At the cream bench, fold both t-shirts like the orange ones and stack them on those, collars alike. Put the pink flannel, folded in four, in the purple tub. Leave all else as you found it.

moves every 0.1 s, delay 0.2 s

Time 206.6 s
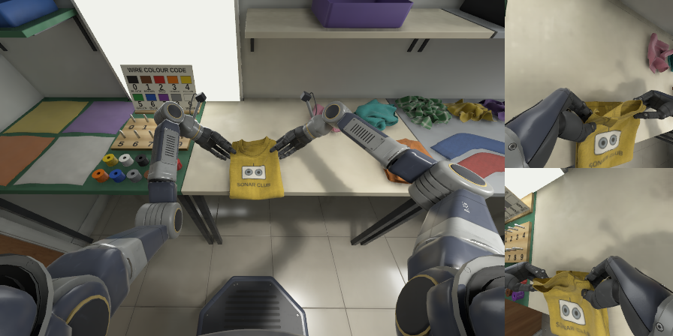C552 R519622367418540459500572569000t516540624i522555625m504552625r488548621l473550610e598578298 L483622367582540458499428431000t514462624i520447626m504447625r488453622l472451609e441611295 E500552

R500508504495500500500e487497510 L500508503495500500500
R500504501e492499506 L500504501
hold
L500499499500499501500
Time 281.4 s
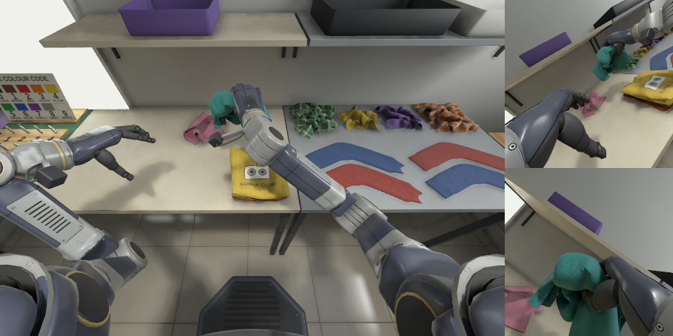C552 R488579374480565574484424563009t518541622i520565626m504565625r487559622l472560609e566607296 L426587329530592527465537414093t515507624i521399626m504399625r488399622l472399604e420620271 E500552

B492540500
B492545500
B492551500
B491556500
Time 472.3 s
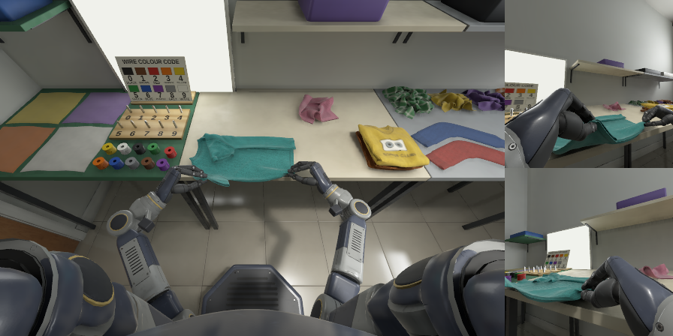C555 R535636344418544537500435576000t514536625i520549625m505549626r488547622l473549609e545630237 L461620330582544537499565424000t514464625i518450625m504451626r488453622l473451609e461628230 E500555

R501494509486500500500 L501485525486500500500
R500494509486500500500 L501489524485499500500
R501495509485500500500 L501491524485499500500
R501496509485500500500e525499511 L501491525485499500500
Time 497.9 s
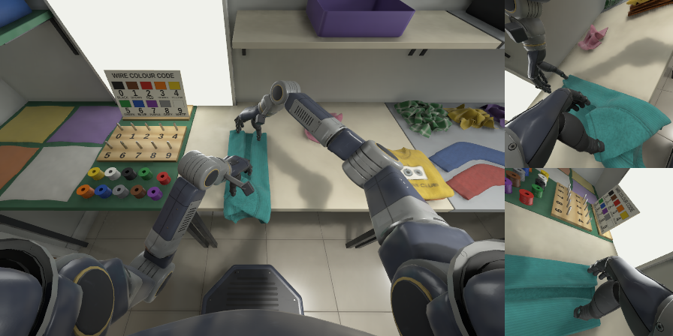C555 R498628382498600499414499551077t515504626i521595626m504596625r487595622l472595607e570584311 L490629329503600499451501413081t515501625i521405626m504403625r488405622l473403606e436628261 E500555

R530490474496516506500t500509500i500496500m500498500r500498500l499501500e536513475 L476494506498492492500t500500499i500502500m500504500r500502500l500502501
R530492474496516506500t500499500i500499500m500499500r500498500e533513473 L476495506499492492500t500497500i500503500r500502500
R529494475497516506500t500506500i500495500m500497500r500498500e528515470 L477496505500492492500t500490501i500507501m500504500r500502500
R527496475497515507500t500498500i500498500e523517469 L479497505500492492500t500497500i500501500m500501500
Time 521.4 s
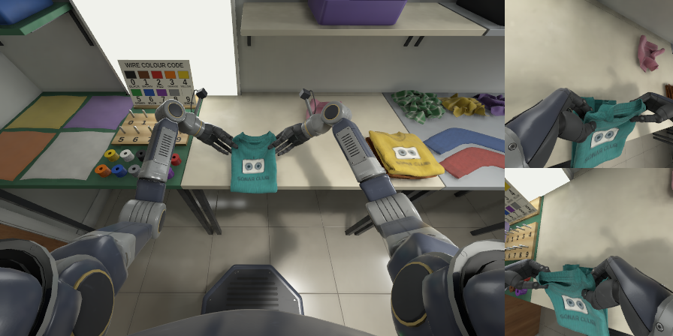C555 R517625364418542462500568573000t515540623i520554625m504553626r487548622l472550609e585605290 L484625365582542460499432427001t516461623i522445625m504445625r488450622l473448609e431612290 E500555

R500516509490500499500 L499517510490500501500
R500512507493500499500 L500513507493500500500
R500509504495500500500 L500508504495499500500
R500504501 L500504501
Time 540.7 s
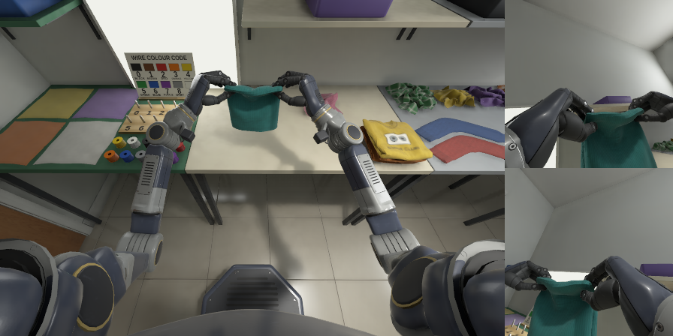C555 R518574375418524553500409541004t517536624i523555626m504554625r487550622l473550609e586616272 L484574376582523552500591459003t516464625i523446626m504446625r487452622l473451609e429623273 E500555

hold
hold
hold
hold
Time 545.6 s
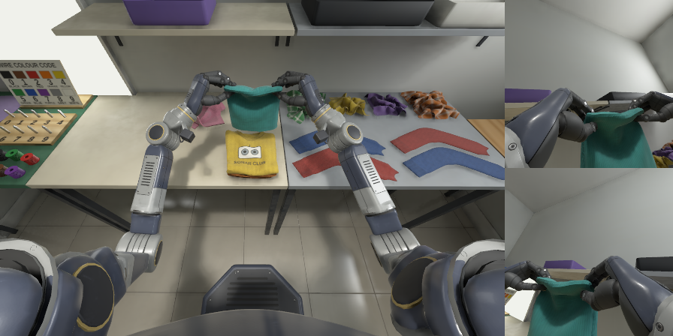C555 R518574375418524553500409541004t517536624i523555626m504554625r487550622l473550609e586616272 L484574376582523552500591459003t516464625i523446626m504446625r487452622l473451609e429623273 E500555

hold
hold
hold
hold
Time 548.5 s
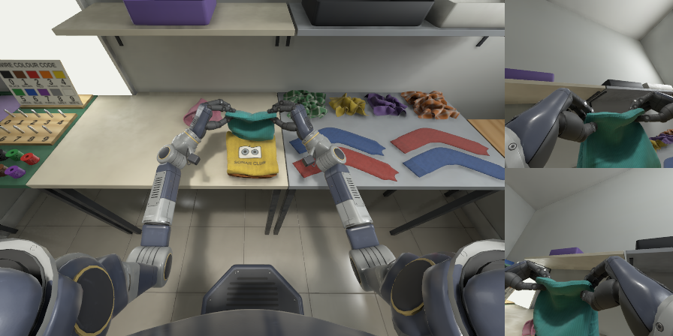C555 R516597373418523553500409541004t517536624i523555626m504554625r487550622l473550609e573625263 L482597374582523552500591459003t516464625i523446626m504446625r487452622l473451609e436627265 E500555

R500513484 L500513485
R500513485 L500513485
R500513485 L500513484
R500513484 L500513484
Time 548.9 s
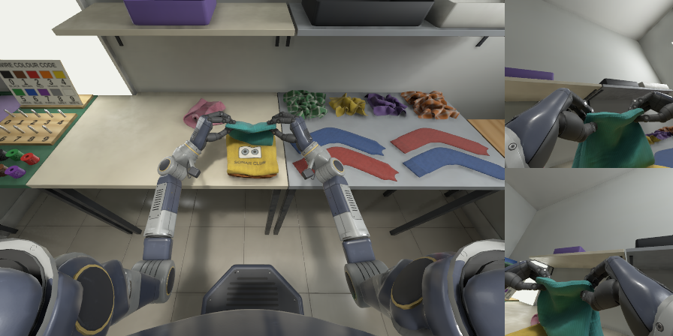C555 R516603366418523553500409541004t517536624i523555626m504554625r487550622l473550609e569628256 L482603368582523552500591459003t516464625i523446626m504446625r487452622l473451609e439629257 E500555

R500513484 L500513485
R500513485 L500514485
R500514485 L500514485
R500514485 L500513486
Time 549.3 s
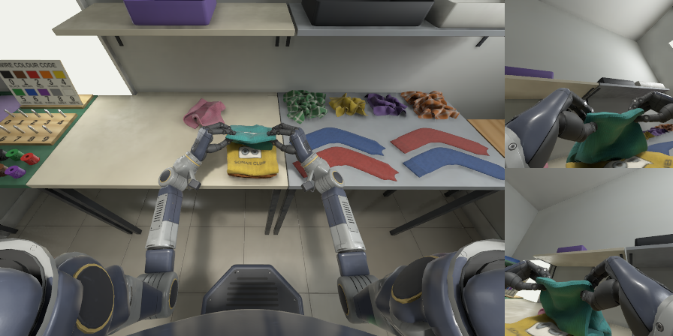C555 R516609360418523553500409541004t517536624i523555626m504554625r487550622l473550609e563630248 L482609361582523552500591459003t516464625i523446626m504446625r487452622l473451609e442630250 E500555

R500514486 L500513485
R500514486 L500514485
R500514486 L500514486
R500512487 L500512487
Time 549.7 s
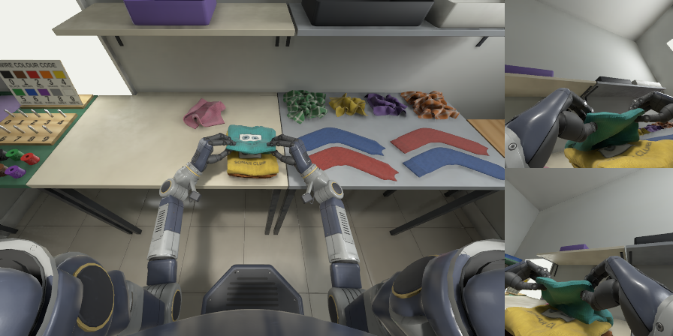C555 R516615354418523553500409541004t517536624i523555626m504554625r487550622l473550609e556631242 L482615355582523552500591459003t516464625i523446626m504446625r487452622l473451609e445631244 E500555

R500510489 L500510489
R500508492 L500508492
R500505494 L500506494
R500502496
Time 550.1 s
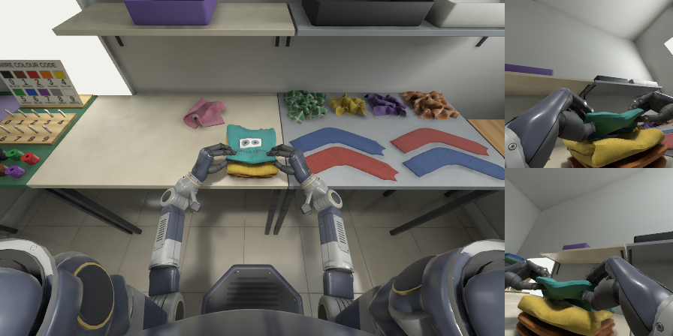C555 R516621348418523553500409541004t517536624i523555626m504554625r487550622l473550609e549630238 L482621350582523552500591459003t516464625i523446626m504446625r487452622l473451609e448631240 E500555

R500500498
hold
hold
hold
hold
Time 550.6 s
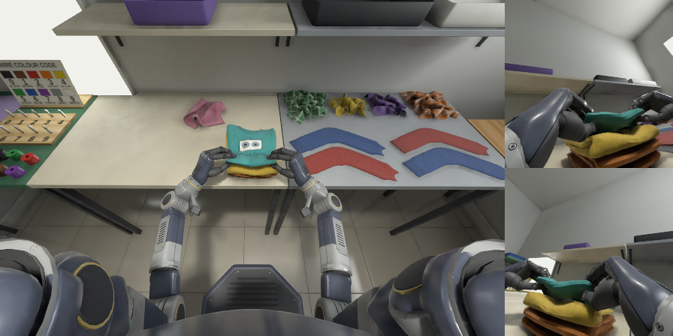C555 R516622347418523553500409541004t517536624i523555626m504554625r487550622l473550609e548630237 L482622348582523552500591459003t516464625i523446626m504446625r487452622l473451609e449630239 E500555

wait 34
R500500498 L500500498
R500501497 L500501497
R501501496 L500502496
R501501496 L500501496m501507497
R500499498t501521492i497488495m500495498r500500499l500503500 Lt501479492i497512495m501505498r500498500l499497500
Rt499508498i498497498m500501500r500506499l500506500 L500498499t499491497i498503498m500500499r500493500l499492500
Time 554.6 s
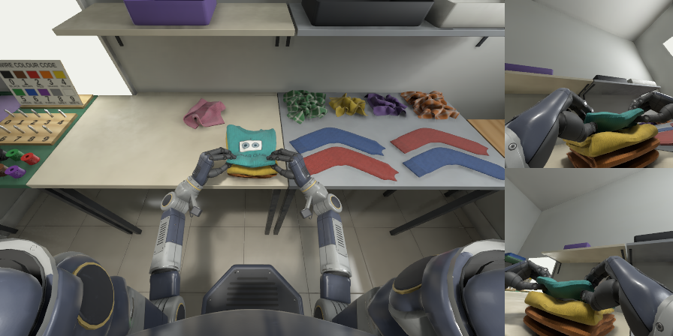C555 R516623346418524553500409541004t517536624i523555626m504554625r487550622l473550609e547630236 L482623348582523552500591459003t516464625i523446626m504446625r487452622l473451609e449630238 E500555

R500497500t499499500i499504499m500505500r500510499l500510500 L500497500t499501500i498495499m500495500r500489500l499490500
R501497500t499498500 L500497500t499501500m500496500
R500497500t499494500i500507499m500507500r500508500l500509500 L500497500t499506500i498492499m500493500r500491500l500493500
R500497500m500504500r500504500 L500497500t499504500i499495500m500496500r500496500l501495500
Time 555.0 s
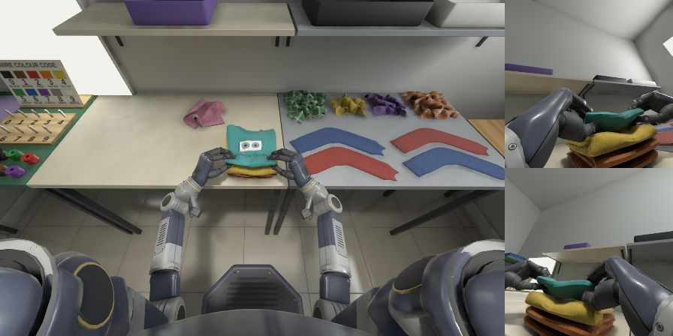C555 R516623346418523553500409541006t516536624i521557626m504557625r487556621l473555609e546630236 L482622347582523552500591459006t516464624i522444626m504443625r487445622l472444609e449630238 E500555

R500497500t500494500i500506500m500506500r500505500l500507500 L501497500t499507500i500494500m500494500r500494500l500492500
R501498500r500504500l500505500 L501498500t500503500i500498500m500497500l500494500
R500498500t500496500i500504500m500505500r500506500l500506500 L500497500t500505500i500496500m500495500r500494500l500493500
R500497500t500497500i500503500 L500497500m500497500r500497500l500496500
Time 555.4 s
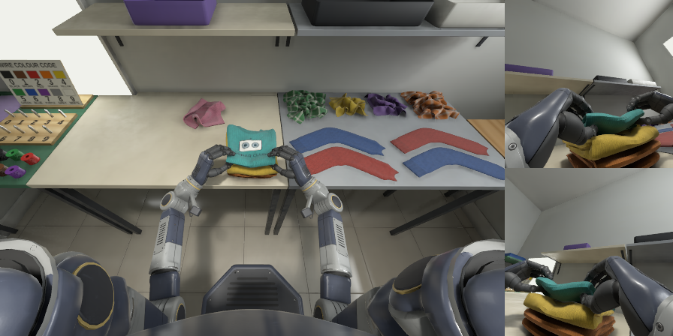C555 R516622346418524553500409541019t515530624i521564625m504563625r487563621l473565609e547630236 L482621348582523552500591459018t515470625i521436625m504437625r487437622l472436609e449630238 E500555

R500497500t500495500i500505500m500505500r500505500l500505500 L500497500t500505500i500494500m500495500r500495500l500495500
R501497500 L500497500t500503500i500497500m500497500r500497500l500498500
R503498499t500497500r500503500l500503500 L497498500t500504500i500497500m500496500r500496500l500497500
R505498499t500497500i500503500m500503500r500503500l500503500 L495499499i500498500m500497500l500497500
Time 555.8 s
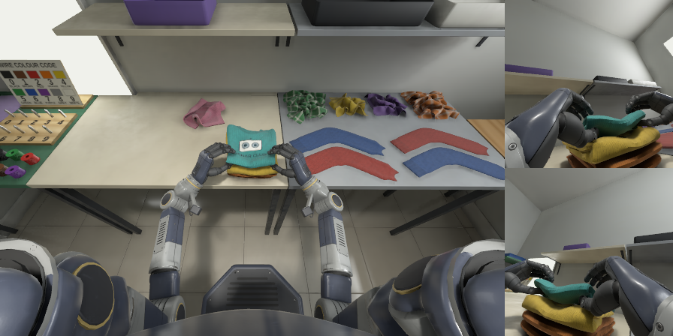C555 R516621347418524553500409541029t515525624i521569625m504569625r487569621l473571609e547630237 L482621348582523552500591459028t515475625i521432625m504432625r487431622l472429609e449630238 E500555

R508498498 L492499498t501503500i500497500m500497500r500497500l500496500
R510498498t500496500i500504500m500504500r500503500l500504500 L490498498t501503500i500497500m500497500r500497500l500497500
R512498498r500503500 L487497498t500504500i500496500m500497500r500496500l500496500
R515497498t500496500i500503500m500503500r500504500l500504500 L485496498m500497500
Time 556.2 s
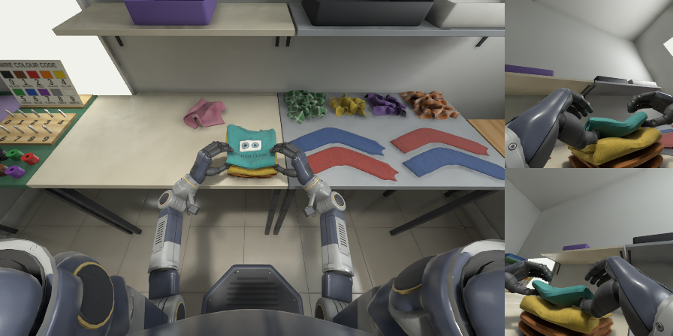C555 R518620347418524553500409541037t515521624i521573625m504573625r487573621l473575609e547630237 L480620348582523552500591459036t515478625i521428625m504427625r487427622l472425609e449630239 E500555

R516496497t500496500i500503500m500504500r500504500l500504500 L484495497t500504500i500496500m500496500r500496500l500496500
R515495496t500496500i500503500 L485495497
R515494496t500496500i500504500m500504500r500504500l500504500 L486494496t500505500i500495500m500496500r500496500l500496500
R514493496t500497500i500504500m500503500 L486494496t500503500i500497500
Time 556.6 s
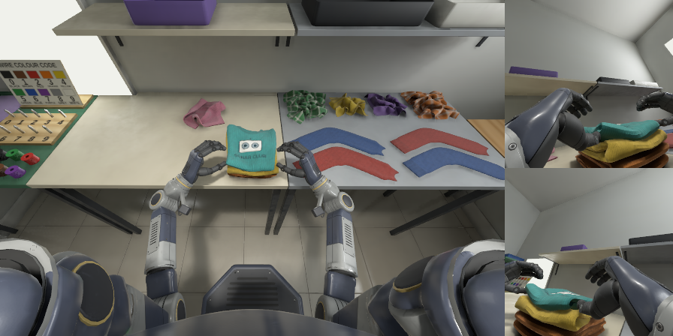C555 R524619346418524553500409541045t515517624i521577625m504577625r487578621l472580609e548630238 L474619347582523552500591459044t515482625i521424625m504423626r487423622l473421609e449630239 E500555

R513493495499501500500t500496500i500504500m500503500r500504500l500503500 L487493495499499501500t500504500i500496500m500496500r500496500l500496500
R511492494497502499500t500496500i500503500m500503500r500503500l500503500 L488491494497498501500t500503500
R511490493496503499500i500503500m500503500r500503500l500503500 L489490493495497501500t500504500i500496500m500496500r500496500l500497500
R510489492495503499500t500497500i500503500m500503500r500503500l500503500 L490490492495497501500t500503500l500498500
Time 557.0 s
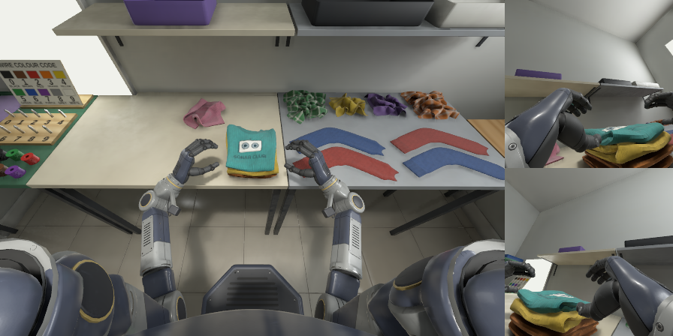C555 R531616344419524553500409541053t515513624i521581625m504581625r487582621l472584609e547630238 L468616346582524552499591459053t515487625i521419625m504419626r487419622l473416609e449630239 E500555

R508490492494503498500 L492490492494497502500t500503500l500498500
R507491493494503498500m500502500 L494491493494497502500i500498500m500498500r500498500
R506493495495502499500 L496493495496497501500i500499500m500499500l500499500
R503495496497502499500 L497495496497498501500
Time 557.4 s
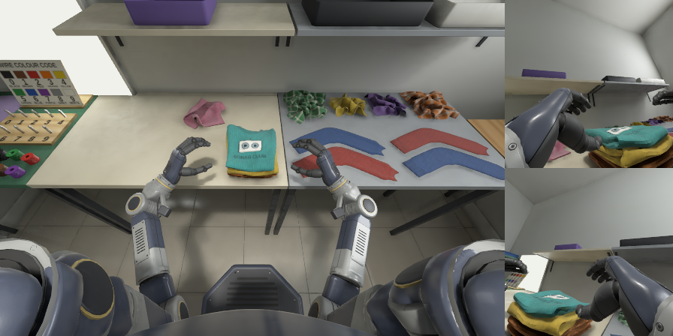C555 R535612342422530554500412548061t514509624i521585625m504585625r487585621l472588609e542630236 L463612343579530554500587451060t515491625i521416625m504416626r487415622l472413609e452630237 E500555

R502497497 L498497497
hold
hold
hold
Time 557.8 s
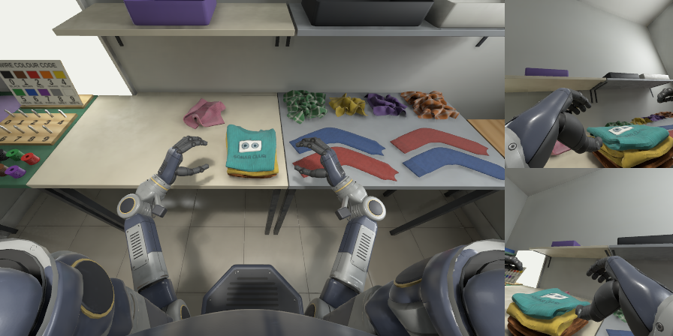C555 R537610340424534555500415553062t514509624i521585625m504586625r487586621l472588609e540629235 L462610342577534554500585447062t515492625i521415625m504415626r487414622l472412609e454630235 E500555

R500497501497500500500m500499500l500499500 L501498501497500501500t500499500i500501500m500501500r501501500l500501500
R500494502494500499500i500499500m500500501r500498500l500498500 L502496502494499501500t500498500i500502500m500502500r501503500l500503500
R500492503491500498500t501506500i500496500m500499500 L503494503491498502500t501494500i500503500l500502500
R501491505489501497500t501503500m500497500r500497500l500498500 L504493505489498503500t500498500i500503500m500503500r500503500l500502500
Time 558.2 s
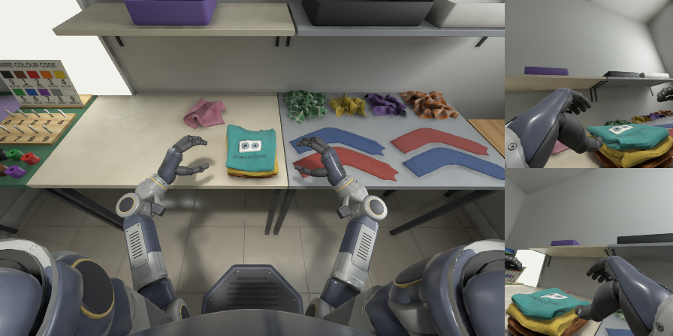C555 R537610341424536554500417555062t514509624i521585625m504585625r487586621l472587609e540629235 L462610342576537553499583444062t515491625i521415625m504415626r487414622l473413609e453630235 E500555

R501489507486501496500t501504500m500498500r500497500l500497500 L505491506487498504500t500496500i500503500r500503500l500502500
R501488509485500494500t501511499i500494500m500495500r500495500l500495500 L505490508485497505500t500489499i500507500m500505499r500505500l500505500
R501488510485500493500t499500500i500499500m500498500 L506491508484497507500t500500499i500501500m500501500
R500489510486500492500t500507499i500495500m500497499r500495500l500495500 L506492508485497507500t500493499i500505500m500504500r500505500l500505500
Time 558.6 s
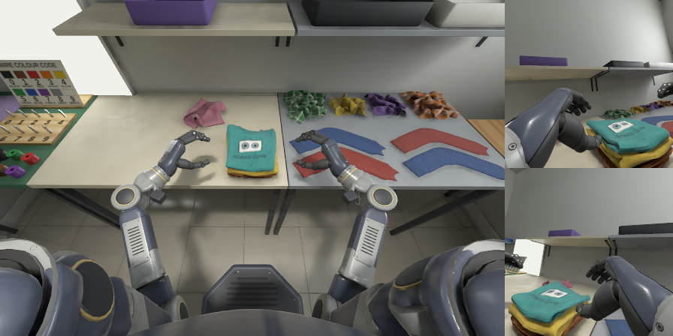C555 R537606343427549546496429570054t515513624i521581625m504583625r487582621l472584609e546630238 L464607345573550548497571430054t515487625i521419625m504418626r488418622l473416609e452630237 E500555

R500491510487500492500t499500500m500497500l500498500e543496523 L507494508487497508500t500500501i500503500l500502500
R499493511489499491500t500504500i500495500m500495500r500495500l500496500 L508496508488497509500t500496500i500503500m500501500r500504500l500504500
R500496511490498490500i500496500l500496500 L508497509489498510500t501489498i500506499m500503499r500504500l500504500
R498497512491497489500t500503500i500496500m500495500r500495500 L509497509490498510500t500496500i500505500m500505500r500506500e481496528
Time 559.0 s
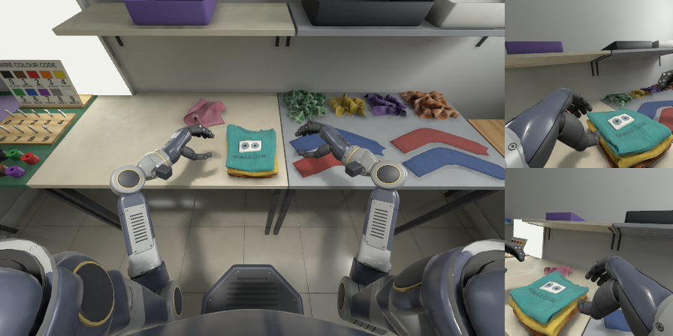C555 R538603348434567534488446583044t515519624i521576625m504579625r487577621l472579609e563630247 L466605348564567538493554416043t515481624i521424625m504422625r488424622l473421609e446631245 E500555

R497498513492497488500t500503500i500496500m500495500r500496500l500496500 L510498509491498511500t500498500l500504500
R496498512494496487500t500504500i500496500m500495500r500495500l500496500 L510499509492499513500t499500501i500503500m500504500r500506500l500504500
R496498512495494485500i500496500m500495500r500495500l500496500 L512499509493500514500t500498500i500504500m500505500l500504500
R496498514496493485500t500504500i500496500m500495500r500495500l500495500 L513499509494500514500t500497500i500504500m500505500r500506500l500504500
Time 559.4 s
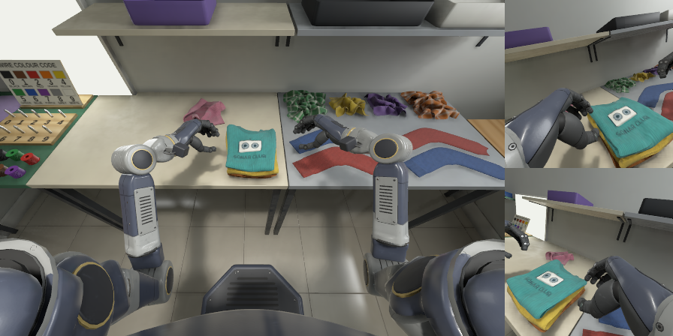C555 R537603353446581521476460589035t515522624i521571625m504573625r487571621l472574609e579624260 L470605352551581529488539409033t515476624i521429625m504427625r488430622l473426609e438629257 E500555

R495497515498493485500t500504500i500496500m500495500r500495500l500495500 L514501509495500515500t500497500i500504500m500505500l500505500
R494498514500492484500t500504500i500496500m500495500r500495500l500494500 L515502509496500515500t500497500i500504500m500505500r500505500l500505500
R495498511501492485500t500504500i500496500m500495500r500496500l501495500 L513501507497501514500t500497500i500504500m500505500l500505500
R496498510502493488500t500504500i500496500m500495500r500496500l501495500 L511501506498501512500t500497500i500504500m500505500r500503500l500505500
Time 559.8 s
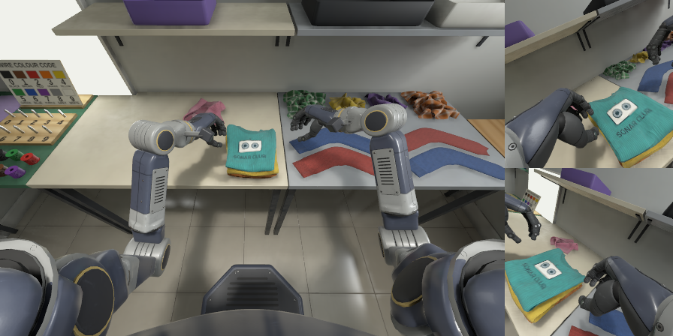C555 R536602359464593512458473587025t515526624i521566625m504566625r487565622l472568609e589613274 L475606356531593521480527406024t515473624i521434625m504433625r488436622l473432609e434624271 E500555

R496499507503494491500t500504500i500496500m500496500 L509502504499501509500t500496500i500504500m500505500
R497499505502495494500t500504500i500497500m500497500 L507502502500501507500
R498499502501498497500t500502500i500499500m500499500 Lt500496500
Rt500509498i500496499m500497499 L501499500t500494498i500503499m500502499
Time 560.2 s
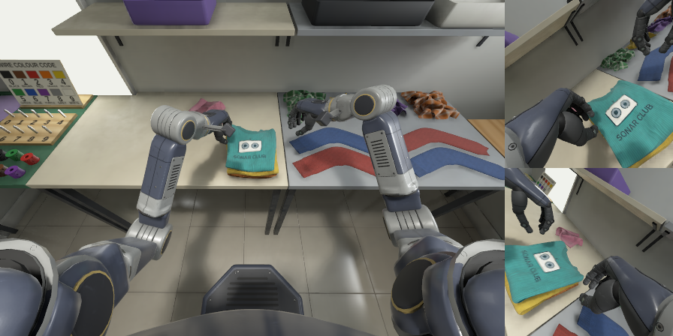C555 R535602363479597512446479581015t516531624i521561625m504561625r487560622l473562610e592606283 L479607359516597517475521406015t515469624i521439625m504439625r488439622l473437609e434620281 E500555

Rt499502500i500499500m500499500 Lt499498500i500501500m500501500
Rt500505498i500497499m500499499 Lt500496499i500503500m500502500
R500499499t500497501i500501501m500501501 L499499499t501490497i500505498m500503499
R500494499t500498501e502493500 L499495499t500502501i500499500m500499500e499495500
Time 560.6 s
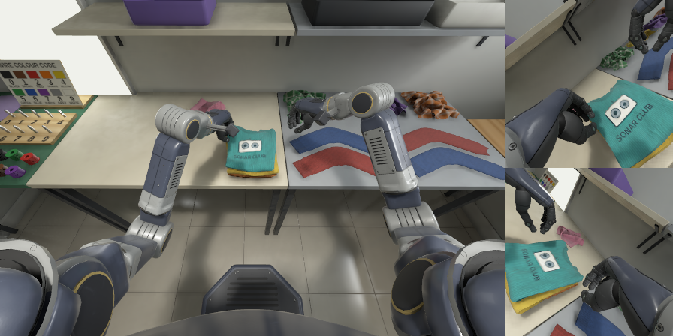C555 R535602364481597512444479581007t515536624i521558625m504559625r487560622l473562609e592605285 L480607359514597518474521406009t515464623i521441625m504441625r488440622l473438609e434619282 E500555

R500486499e502485500 L499486499e499486500
R500479499e500479501 L500479499e500479501
R499476498e500478501 L500476498e500478502
R499478499e500479501 L500478499e500479502
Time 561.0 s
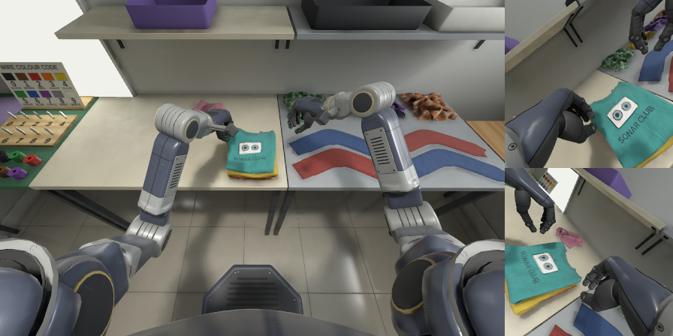C555 R535602364481597512445479581010t515534624i521559626m504560626r487560622l473562609e592605285 L480607359514597518474521406009t515465624i521441625m504441625r488440622l473438609e434620282 E500555

R500483499e499482499 L500483499e500481498
R500491499 L500492499e501489497
L499498499
hold
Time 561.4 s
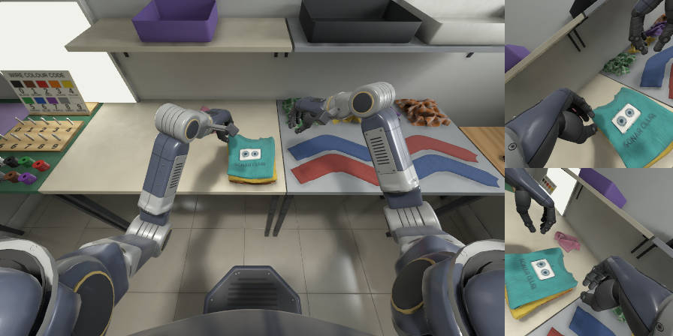C555 R535602364481597512445479581010t515534624i521559626m504560626r487560622l473562609e592605285 L480607359514597518474521406011t515466624i521441625m504440625r488440622l473438609e434620282 E500555

hold
hold
hold
B501504500
B504512500
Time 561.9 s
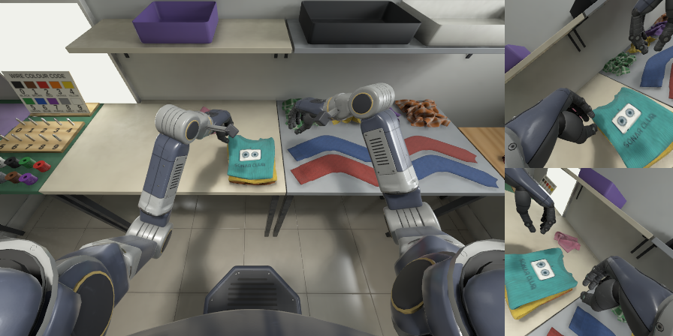C555 R535603364481597512445479581010t515534624i521559626m504560626r487560622l473562609e592605284 L480608359514597518474521406011t515466624i521441625m504440625r488440622l473438609e434619282 E500555

B508522500
B511532500
B514541500
B516548501
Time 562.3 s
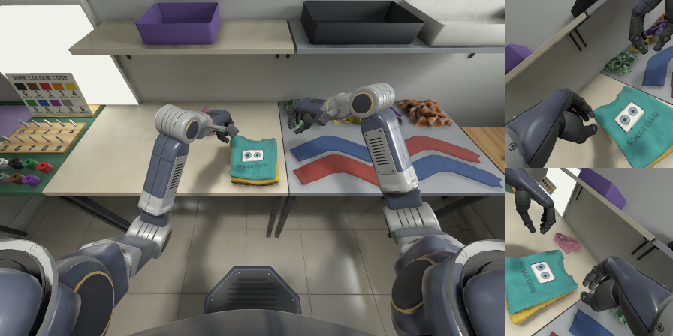C555 R534602364480597512445479581010t515534624i521559626m504560626r487560622l473562609e590605285 L479607359513597518474521406011t515466624i521441625m504440625r488440622l473438609e432619283 E500555

B518553501
B520558500
B521561500
B522563500
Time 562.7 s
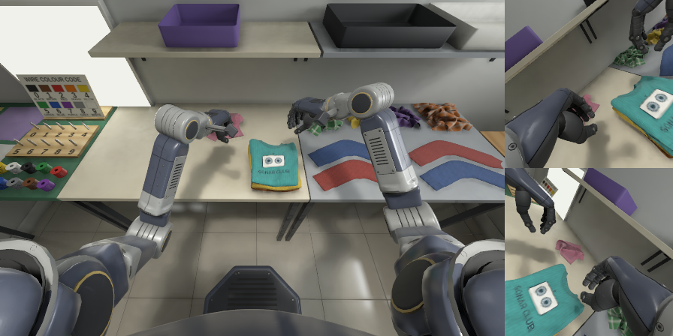C555 R535603364481597512445479581010t515534624i521559626m504560626r487560622l473562609e592604285 L479607359514597518474521406011t515466624i521441625m504440625r488440622l473438609e434619282 E500555

B522563501
B521562501
B520559500
B519554500
